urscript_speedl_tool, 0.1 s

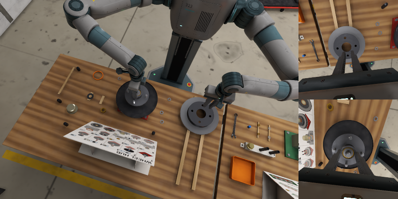R -16 884 427, 0 100 0, 28 0 96, 54. L 372 841 334, 0 100 0, -96 0 29, 20. Base. Camera 1044, 6 92 39, 100 -6 0

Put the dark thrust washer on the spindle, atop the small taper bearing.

speedl(in_tool([0.000, -0.001, -0.065, 0.00, 0.00, 0.00]), a=5) # right
rq_move(136) # right
speedl(in_tool([0.000, 0.000, 0.000, 0.00, 0.00, 0.00]), a=5) # left
rq_move(216) # left
set_base([0.000, 0.000, 0.00])
